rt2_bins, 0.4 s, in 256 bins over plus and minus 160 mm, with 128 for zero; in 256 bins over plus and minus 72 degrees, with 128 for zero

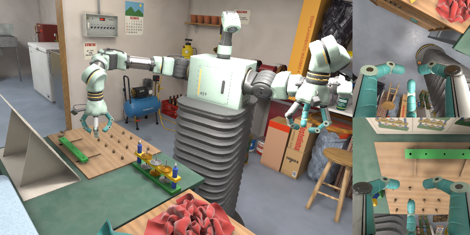R 522 -307 942, 0 1 -100, -68 -73 0, 53, tips 0 -34 135, 30 17 136, -30 17 136. L 323 421 1118, 0 0 -100, 64 -77 0, 31, tips 0 23 132, 20 -12 133, -20 -12 133. Base. Camera 1163 463 1410, -80 -49 -36, -54 84 8

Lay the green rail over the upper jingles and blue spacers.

0 153 66 112 128 128 128 159 128 128 128 128 128 128 128 128 128 128 128 128 128 128 128 200 128 128 128 128 128 128 128 128 128 128 128 128
